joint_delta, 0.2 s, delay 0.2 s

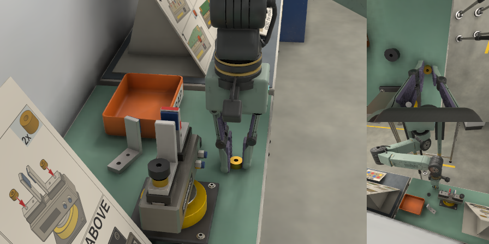R joints 44 106 -77 124 -69 92 2, 581 135 19, 0 0 -100, -98 18 0, 17. Torso joints 566. Camera 638 784 523, 3 -83 -56, -100 0 -5

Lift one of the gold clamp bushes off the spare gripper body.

R500500500500500500500519
